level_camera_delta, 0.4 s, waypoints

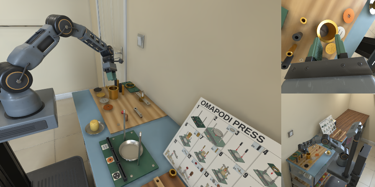R -176 416 927, 23 84 -49, -34 -40 -85, 34. Base. Camera 557, 2 49 87, 100 -5 0

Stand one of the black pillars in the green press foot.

R471526642521497448500 B500500500
